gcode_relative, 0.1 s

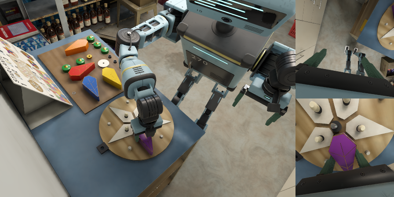R 593 -31 37, 0 0 -100, -86 51 0, 58. L 376 251 238, 0 0 -100, 0 -100 0, 110. Base. Camera 934 151 784, -53 -30 -79, -59 80 9

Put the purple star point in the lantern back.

T1 G91 G1 X0.0 Y0.0 Z0.0 A0.0 B0.0 C0.0 S48.3
